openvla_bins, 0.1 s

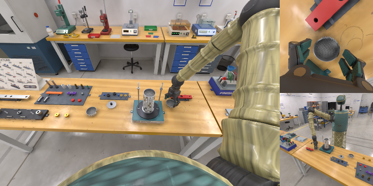R 269 73 952, 0 70 72, 51 61 -60, 94. Base. Head -15 46. Camera 781, 0 -69 -72

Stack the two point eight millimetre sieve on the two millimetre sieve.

128 131 131 128 128 128 213 128 128 128 128 128
